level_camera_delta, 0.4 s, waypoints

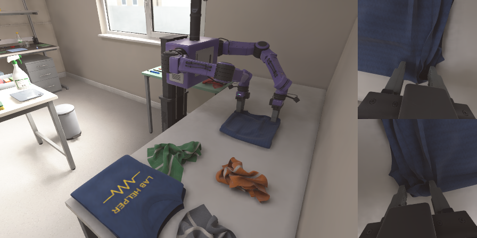R 403 600 1161, -1 99 -13, -58 -11 -81, 50. L 580 600 1040, -2 99 -12, 58 11 81, 49. Base. Camera 1416, 0 50 86, 100 0 0

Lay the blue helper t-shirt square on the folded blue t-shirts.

R508497507501499500510 L506496508499500500511 B500500501
